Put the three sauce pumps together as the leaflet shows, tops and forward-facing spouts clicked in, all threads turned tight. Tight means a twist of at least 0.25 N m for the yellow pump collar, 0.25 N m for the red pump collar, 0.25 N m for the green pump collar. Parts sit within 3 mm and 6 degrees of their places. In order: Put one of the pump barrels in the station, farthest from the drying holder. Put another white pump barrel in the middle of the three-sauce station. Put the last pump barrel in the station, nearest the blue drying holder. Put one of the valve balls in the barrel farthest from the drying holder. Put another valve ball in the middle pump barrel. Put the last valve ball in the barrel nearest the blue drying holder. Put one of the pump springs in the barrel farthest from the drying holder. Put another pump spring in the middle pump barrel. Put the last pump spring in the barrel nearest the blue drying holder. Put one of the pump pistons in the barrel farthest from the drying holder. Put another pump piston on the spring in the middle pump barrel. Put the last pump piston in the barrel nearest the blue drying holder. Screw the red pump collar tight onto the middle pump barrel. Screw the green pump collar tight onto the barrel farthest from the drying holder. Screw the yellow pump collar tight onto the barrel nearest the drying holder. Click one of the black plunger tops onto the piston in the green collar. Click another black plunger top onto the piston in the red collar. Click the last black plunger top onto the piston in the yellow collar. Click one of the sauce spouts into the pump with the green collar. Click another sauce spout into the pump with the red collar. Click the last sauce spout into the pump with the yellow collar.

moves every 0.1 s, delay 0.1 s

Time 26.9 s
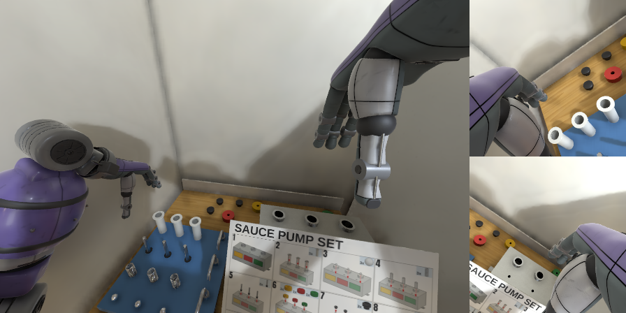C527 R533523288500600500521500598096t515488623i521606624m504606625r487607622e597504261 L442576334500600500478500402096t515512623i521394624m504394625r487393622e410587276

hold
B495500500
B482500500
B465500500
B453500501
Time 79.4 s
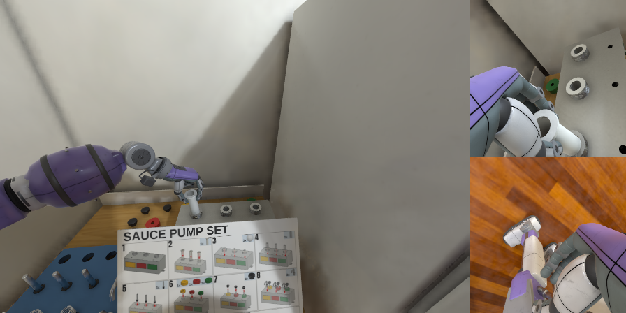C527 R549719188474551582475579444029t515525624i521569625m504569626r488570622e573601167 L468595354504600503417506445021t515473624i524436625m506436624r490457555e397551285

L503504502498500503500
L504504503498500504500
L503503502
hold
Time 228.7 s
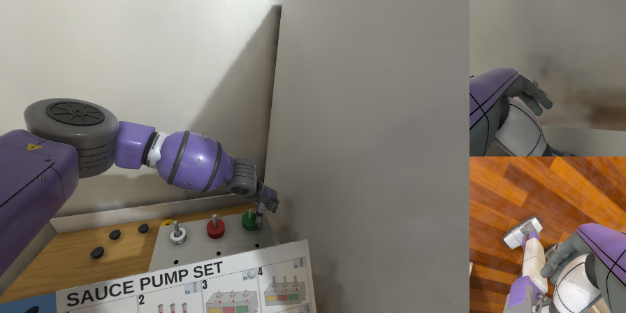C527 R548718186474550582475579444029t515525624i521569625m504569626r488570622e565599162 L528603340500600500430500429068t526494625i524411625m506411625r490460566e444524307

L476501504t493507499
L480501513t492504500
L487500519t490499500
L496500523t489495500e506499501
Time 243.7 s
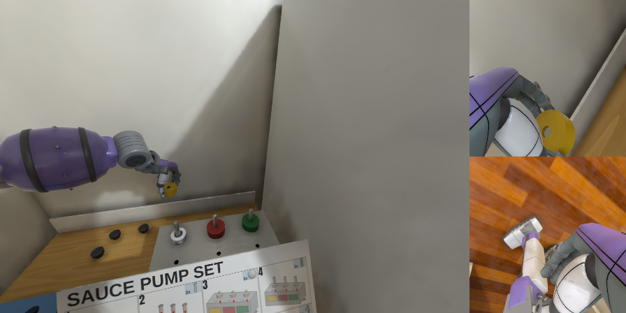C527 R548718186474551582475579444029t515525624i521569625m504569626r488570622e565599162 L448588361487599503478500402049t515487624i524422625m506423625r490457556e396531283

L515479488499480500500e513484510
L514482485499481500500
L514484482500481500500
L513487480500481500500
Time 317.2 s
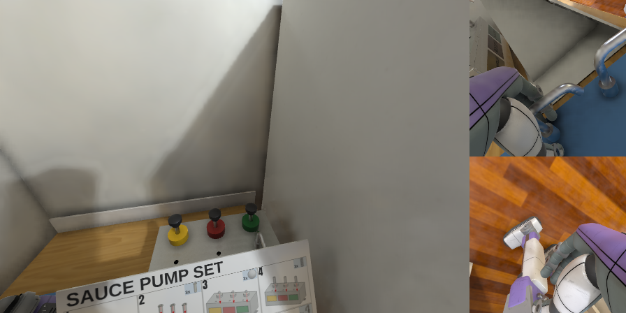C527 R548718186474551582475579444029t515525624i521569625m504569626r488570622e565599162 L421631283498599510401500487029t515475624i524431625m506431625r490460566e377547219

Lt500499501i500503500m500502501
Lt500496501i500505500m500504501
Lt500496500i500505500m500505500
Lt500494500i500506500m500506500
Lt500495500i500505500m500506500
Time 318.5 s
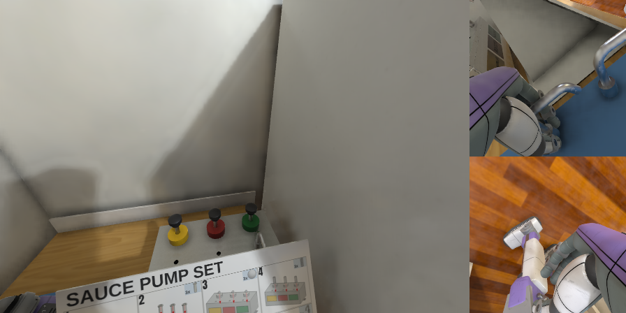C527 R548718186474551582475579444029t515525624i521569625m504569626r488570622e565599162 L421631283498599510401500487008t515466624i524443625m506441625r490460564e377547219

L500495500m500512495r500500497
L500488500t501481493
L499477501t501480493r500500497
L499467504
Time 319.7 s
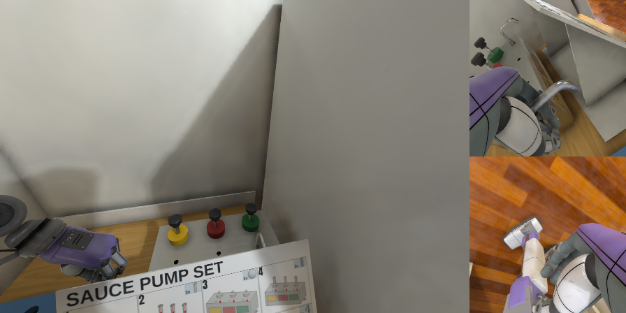C527 R548718186474551582475579444029t515525624i521569625m504569626r488570622e565599161 L434602300498600505401499487007t515465624i524444625m505442626r490458556e376543232

L550487518499500499500
L551488516499500499500
L553489515499500499500
L553489514499500499500
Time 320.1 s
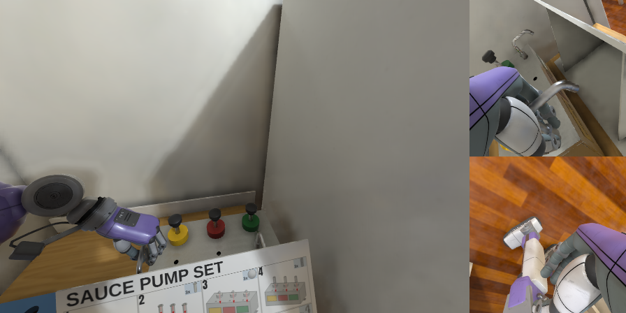C527 R548718186474551582475579444029t515525624i521569625m504569626r488570622e565599162 L456596307499600503401499487007t515465624i524444625m505442626r490457556e379541252

L552490513e521493549
L552490513499500500500e526491550
L548492511e527490544
L543493509499500499500e526492537
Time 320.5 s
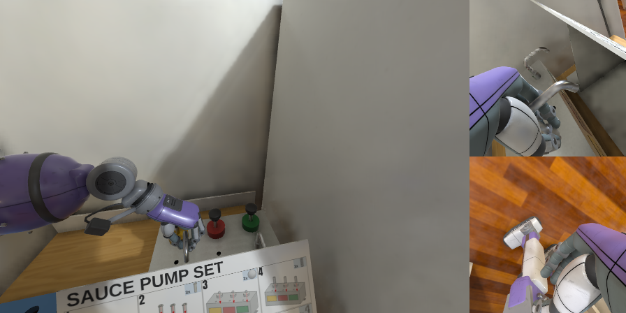C527 R548718186474551582475579444029t515525624i521569625m504569626r488570622e565599162 L478593312499600501401499487007t515465624i524444625m505442626r490457556e388539273

L534494507
L527496505
L518497503t501475490m500515492
L511498502
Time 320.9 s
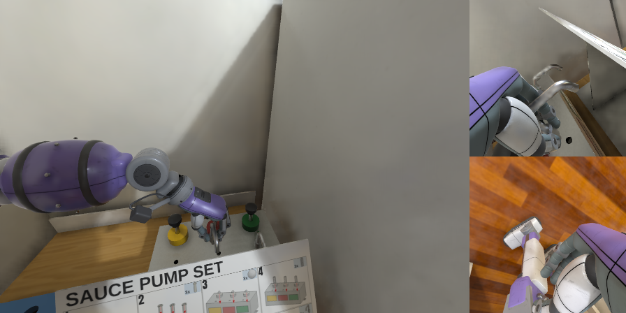C527 R548717186474551582475579444029t515525624i521569625m504569626r488570622e566599161 L491590314500600500401500487007t515465624i524444625m505442626r490457556e398536286

L505499501
hold
hold
hold
L499503500500501499500
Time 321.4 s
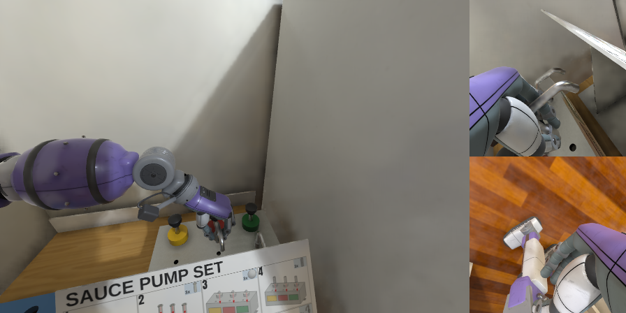C527 R548717186474551582475579444029t515525624i521569625m504569626r488570622e566599161 L493590315500600500401500487007t515465624i524445625m505442626r490457556e400535288

L499507500500502499500
L498514501500503498500
L498518501500503498500
L498519501500502498500
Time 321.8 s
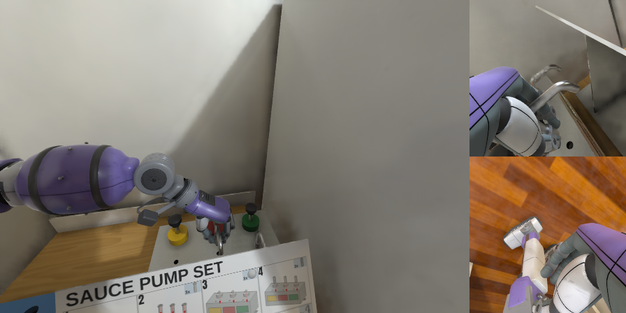C527 R548717186474551582475579444029t515525624i521569625m504569626r488570622e565599161 L493594315502600500401502490007t515465624i524445625m505442626r490457556e400537287

L499517500
L499512500
L500507500
hold
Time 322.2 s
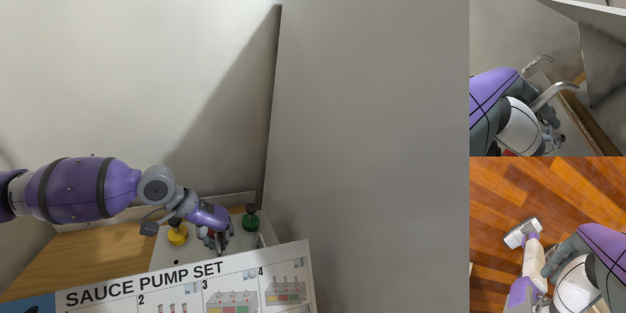C527 R548717186474551582475579444029t515525624i521569625m504569626r488570622e566599161 L492600315503600500400503491007t515465624i524445625m505442626r490457556e399540287

L500501500
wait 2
L500500500
L500502500500501500500
L500504500
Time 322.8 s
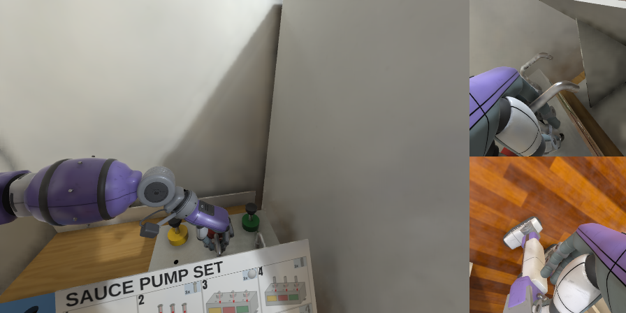C527 R548717186474551582475579444029t515525624i521569625m504569626r488570622e566599161 L492601315503600500400503491007t515465624i524445625m505442626r490457556e399541287

L500505500
L500505500e501498501
L500500500t500475490
hold
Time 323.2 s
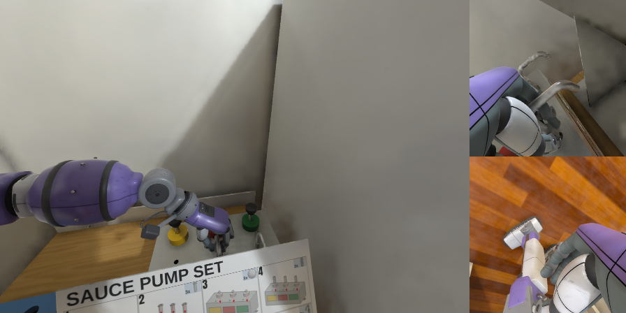C527 R548718186474550582475579444029t515525624i521569625m504569626r488570622e566599162 L493602315504600501400504492007t515465624i524445625m505442625r490457556e400541288

L500500500
hold
hold
hold
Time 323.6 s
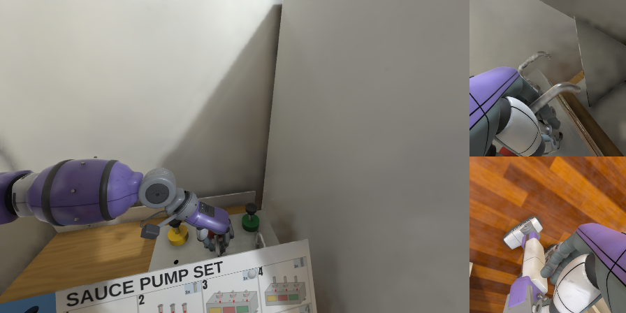C527 R548718186474551582475579444029t515525624i521569625m504569626r488570622e565599162 L492602315503600500400503492007t514465624i524445625m505442625r490457556e400541288

L500498500
L500497500
L500496500
L500497500
L500498500
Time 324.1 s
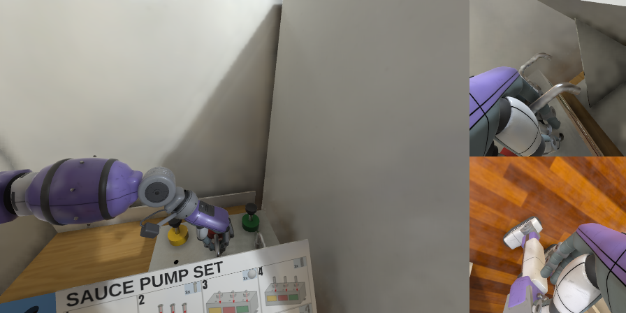C527 R548718186474551582475579444029t515525624i521569625m504569626r488570622e565599162 L492601315503600500400503492007t514465624i524445625m505442626r490457556e400540287

hold
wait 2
L501500500
L503501501
L502503501
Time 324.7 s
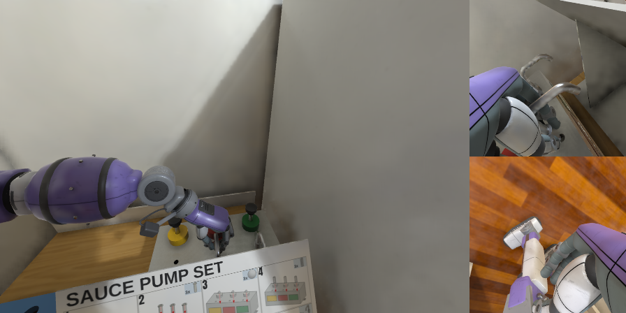C527 R548718186474551582475579444029t515525624i521569625m504569626r488570622e565599162 L493600315503600500400503492007t514465624i524445625m505442626r490457556e400540287

L501504500
L500505500
L500505500
L500505500
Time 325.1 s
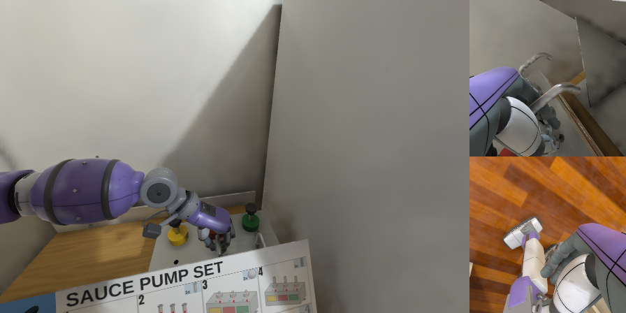C527 R548718186474551582475579444029t515525624i521569625m504569626r488570622e565599162 L493602315503600500400503492007t514465624i524445625m505442625r490457556e400541288

L500500500
hold
hold
hold
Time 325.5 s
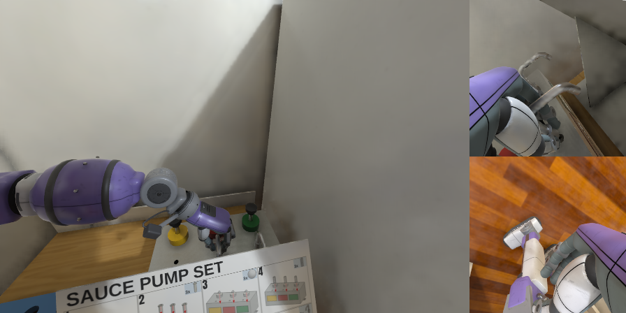C527 R548718186474551582475579444029t515525624i521569625m504569626r488570622e565599162 L493602315503600500400503492007t514465624i524445625m505442625r490457556e400541288

hold
hold
L500498500
L500497500t502475490i497512495m501516492
L500496500
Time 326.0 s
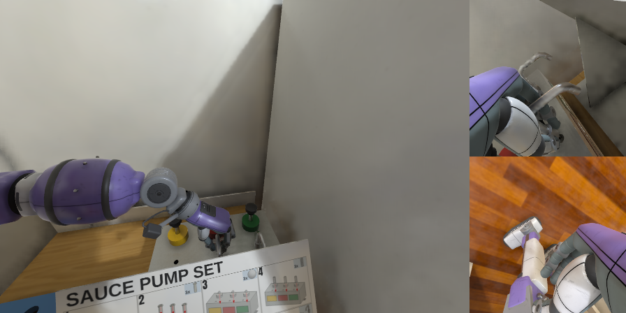C527 R548718186474551582475579444029t515525624i521569625m504569626r488570622e565599161 L493602315503600500400503492007t514465624i524445625m505441626r490457556e400541288

L500496500
Lt503474489m497514493
hold
Lt506473490i497510496m497515493
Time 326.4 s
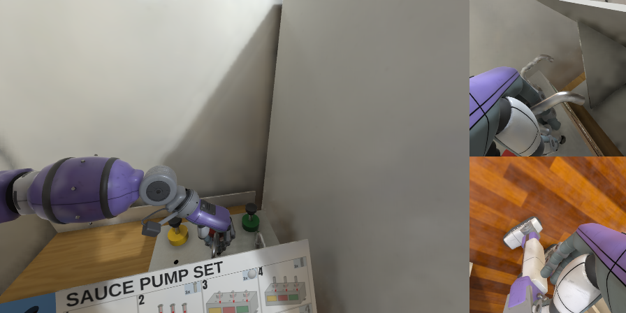C527 R548718186474551582475579444029t515525624i521569625m504569626r488570622e565599162 L493600315503600500400503492007t511466624i524447624m508440626r490457556e400540288

Lm498517492
Lt507474489m498517491
L498500500
L495501499
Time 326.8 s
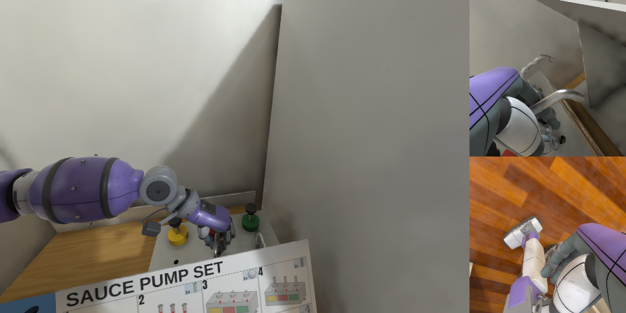C527 R548718186474551582475579444029t515525624i521569625m504569626r488570622e565599162 L493600315503600500400503492007t512465624i523446625m507440626r490457556e400540288

L495502499500499499500
L497504499
L499504500
L500504500t507474490
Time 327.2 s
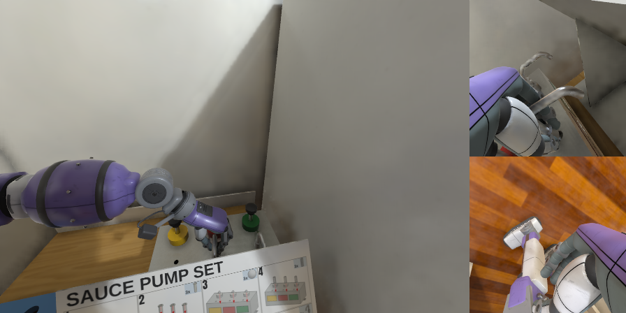C527 R548718186474551582475579444029t515525624i521569625m504569626r488570622e565599162 L492602315504600500400504491007t513465624i523445625m507440626r490457556e399541287

L500504500
L500506500
L500500500
hold
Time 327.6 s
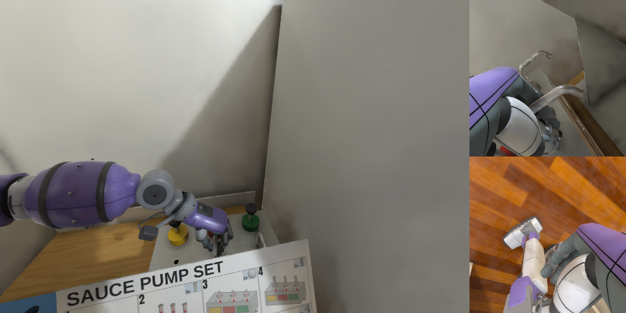C527 R548718186474550582475579444029t515525624i521569625m504569626r488570622e565599162 L492602315504600501400504491007t514466624i523446625m507441625r490457556e399541287

hold
hold
hold
hold
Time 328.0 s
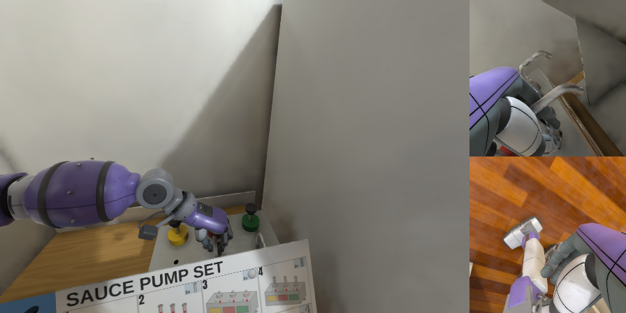C527 R548718186474551582475579444029t515525624i521569625m504569626r488570622e565599162 L492602315504600500400504491008t515466624i524445625m507441625r490457556e399541287

L500498500t504481493i498509496m499513494
L500497500i498508496m499512494
L500496500
L500497500t502481493
L500498500
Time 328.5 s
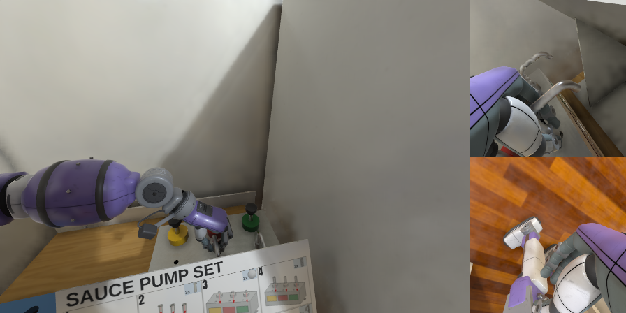C527 R548718186474551582475579444029t515525624i521569625m504569626r488570622e565599162 L492601315504600500400504491008t517466624i524444625m506441625r490457556e399541286

hold
hold
hold
L502500501500501501500
L503501503
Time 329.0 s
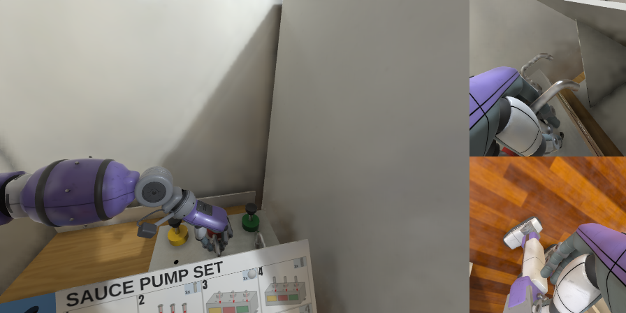C527 R548718186474551582475579444029t515525624i521569625m504569626r488570622e565599162 L492601315504600500400504491008t517466624i524444625m506441625r490457556e398541286

L502502503t500482494
L500504501
L500505500
L500505500
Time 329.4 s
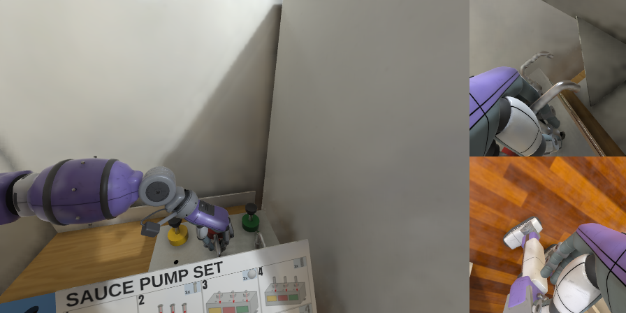C527 R548718186474551582475579444029t515525624i521569625m504569626r488570622e565599162 L492602316503600500400503492008t516466624i524444625m506441625r490457556e400541288

L500504500t501480493
L500500500t501476491i497511496m499514494
hold
hold
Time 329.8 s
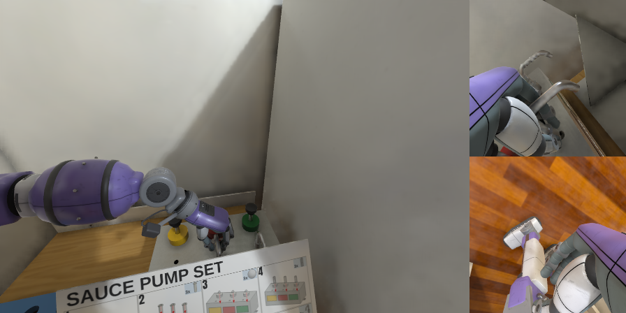C527 R548718186474551582475579444029t515525624i521569625m504569626r488570622e565599162 L492602316503600500400503492008t516466624i523444625m506441625r490457556e400541288

Lt501477491m500514493
hold
hold
L500499500
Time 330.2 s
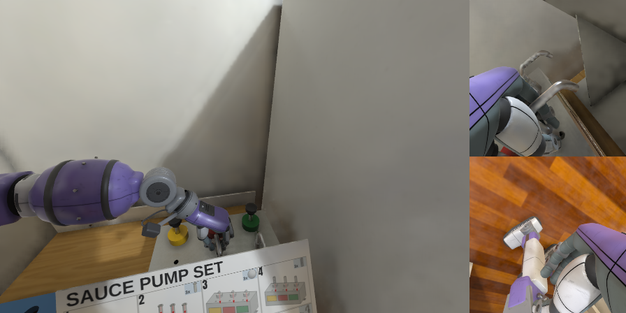C527 R548718186474551582475579444029t515525624i521569625m504569626r488570622e565599162 L492602316503600500400503492008t516466624i523444625m506442626r490457556e400541288

L500497500
L500496500t501475490i498512495
L500496500
Lt501474489m500515492
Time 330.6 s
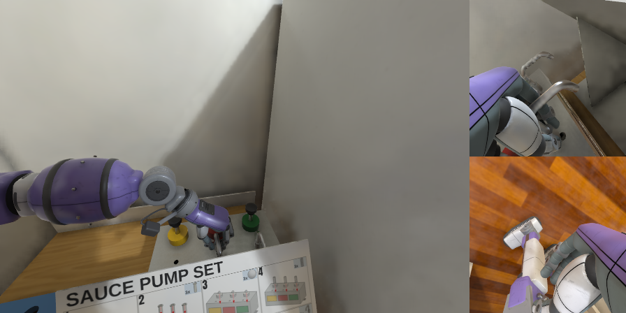C527 R548718186474551582475579444029t515525624i521569625m504569626r488570622e565599161 L492601316503600500400503492008t515466624i523444625m506442626r490457556e400541288

hold
Li498512495
hold
L500500499
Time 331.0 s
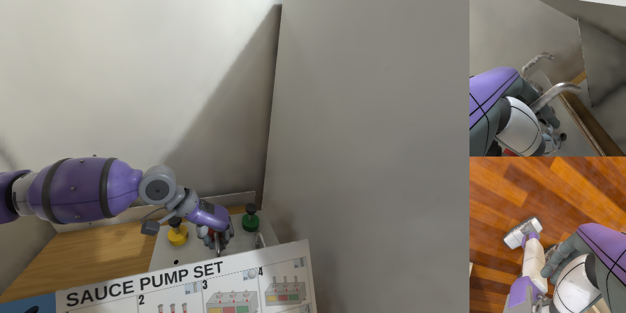C527 R548718186474551582475579444029t515525624i521569625m504569626r488570622e565599162 L492600316503600500400503492008t515466624i524444625m507441626r490457556e400541288

L500501497
L500501496
L500502496
L500503498
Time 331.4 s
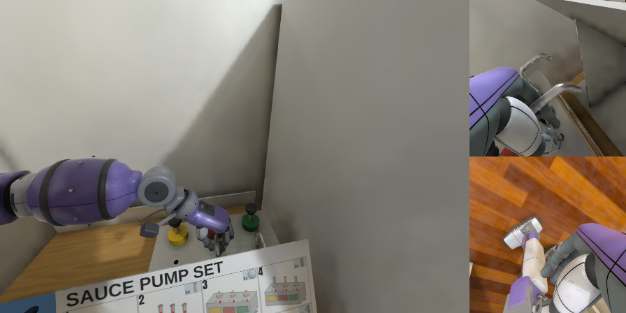C527 R548718186474551582475579444029t515525624i521569625m504569626r488570622e565599162 L492601315503600500400503492008t515466624i524445625m507441626r490457556e399541287

L500504499
L500505500
L500505500
L500500500
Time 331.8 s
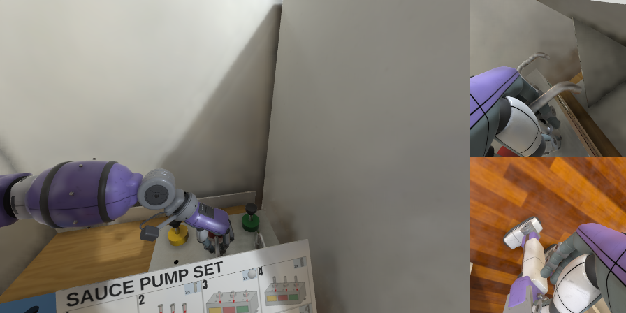C527 R548718186474551582475579444029t515525624i521569625m504569626r488570622e565599162 L492602314503600500400503492008t515465624i524445625m507441626r490457556e399542287

hold
hold
L500500500
hold
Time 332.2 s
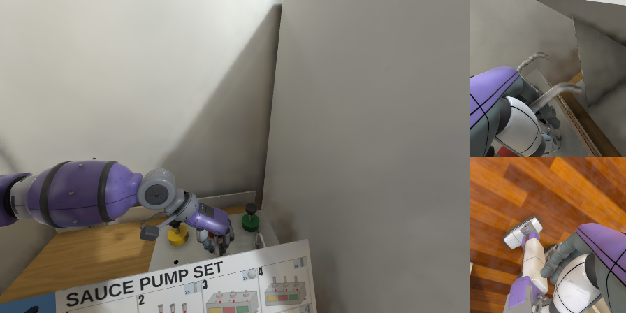C527 R548718186474551582475579444029t515525624i521569625m504569626r488570622e565599162 L492602314503600500400503492008t515466624i524445625m508441626r490457556e399542287

hold
L500496500
L500492500
L500485500
L500479500
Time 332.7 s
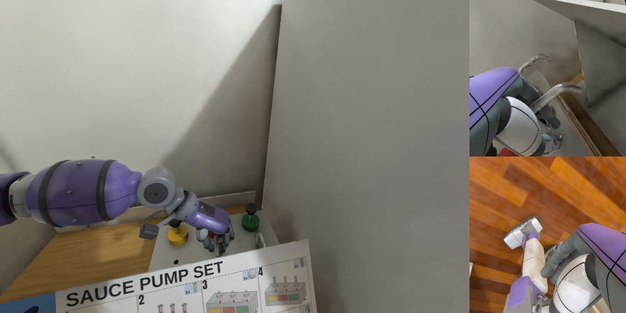C527 R548718186474551582475579444029t515525624i521569625m504569626r488570622e565599161 L492600314503600500400503492008t515466624i524445625m508441626r490457556e399541287

L500478500
L500481500
L500487500
L500492500
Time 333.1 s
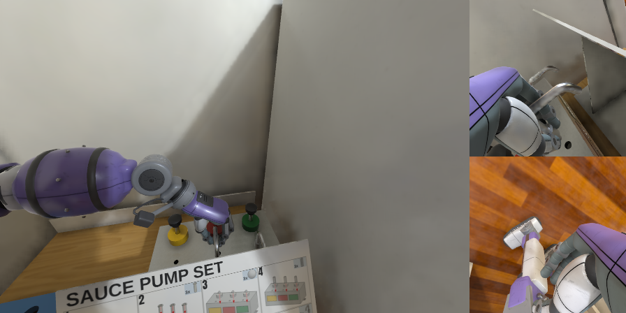C527 R548718186474551582475579444029t515525624i521569625m504569626r488570622e565599162 L492592314503600500400503492008t515466624i524445625m508441626r490457556e399539286

L500496500
hold
hold
hold
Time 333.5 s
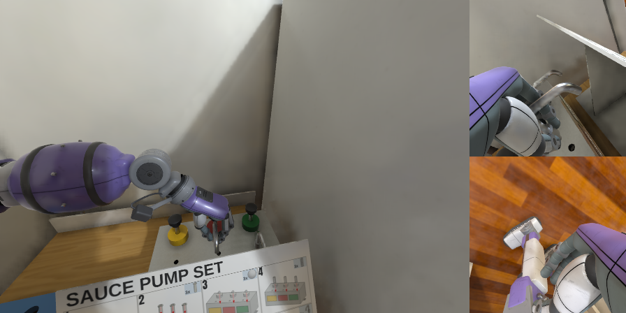C527 R548718186474551582475579444029t515525624i521569625m504569626r488570622e565599162 L492590314503600500400503492008t515466624i524445625m508441626r490457556e398538286

L501504500500499500500t503474489i497511496m498516492
L501508501500498500500
L502514501500497500500
L502518502501496500500
L501520501e501505501
